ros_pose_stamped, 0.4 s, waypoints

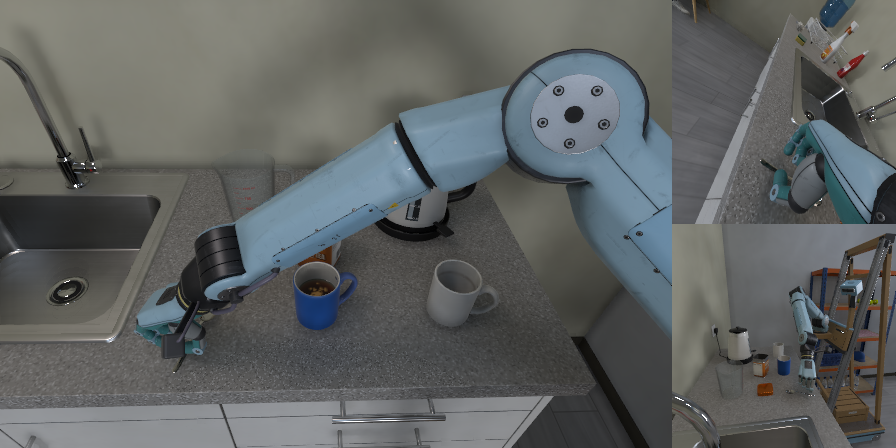R 527 616 35, 0 0 -100, 25 97 0, 13, tips 17 27 106, 17 66 108, 6 44 74, -10 40 66, -21 39 60. Camera 177 396 594, 75 -5 -65, -4 -100 3
pose: {position: {x: 0.5268, y: 0.6165, z: 0.0347}, orientation: {x: -0.126, y: -0.992, z: 0.001, w: 0.001}}
gripper: {position: 0.0130}
thumb: {thumb_x: 0.0172, thumb_y: 0.0271, thumb_z: 0.1065}
index: {index_x: 0.0173, index_y: 0.0664, index_z: 0.1077}
middle: {middle_x: 0.0060, middle_y: 0.0437, middle_z: 0.0743}
ring: {ring_x: -0.0099, ring_y: 0.0404, ring_z: 0.0662}
little: {little_x: -0.0215, little_y: 0.0392, little_z: 0.0597}

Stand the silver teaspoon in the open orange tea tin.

pose: {position: {x: 0.5244, y: 0.6166, z: -0.0040}, orientation: {x: -0.126, y: -0.992, z: 0.001, w: 0.001}}
gripper: {position: 0.0132}
thumb: {thumb_x: 0.0172, thumb_y: 0.0269, thumb_z: 0.1066}
index: {index_x: 0.0168, index_y: 0.0665, index_z: 0.1076}
middle: {middle_x: 0.0058, middle_y: 0.0442, middle_z: 0.0740}
ring: {ring_x: -0.0099, ring_y: 0.0406, ring_z: 0.0660}
little: {little_x: -0.0210, little_y: 0.0384, little_z: 0.0596}
